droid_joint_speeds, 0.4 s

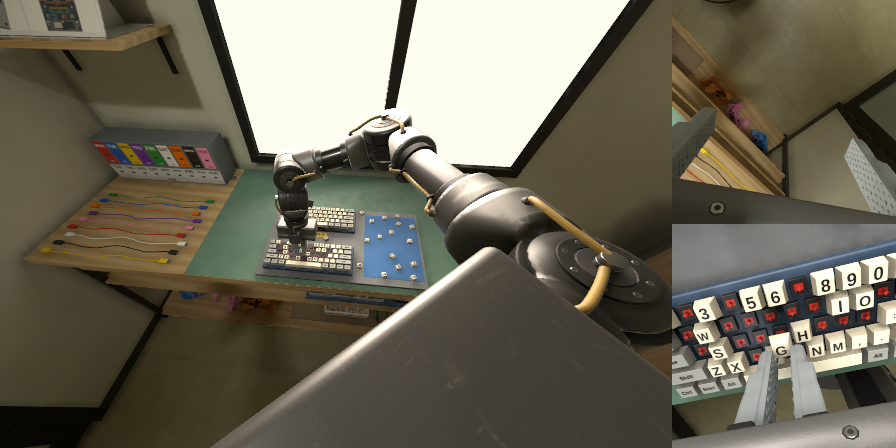R joints 84 22 -106 88 -70 3 14, 512 -160 847, -12 10 -99, -62 -79 0, 13. L joints -19 136 22 110 -69 39 134, 432 450 1195, 0 0 -100, 0 100 0, 110. Torso joints 766. Head -33 50. Camera 115 -41 1457, 54 -35 -77, -54 -84 0

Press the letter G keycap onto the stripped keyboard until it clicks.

[0.00, 0.00, 0.00, 0.00, 0.00, 0.00, -0.01, 0.97, 0.00, 0.00, 0.00, 0.00, 0.00, 0.00, 0.00, 0.00, 0.000, 0.00, 0.00]
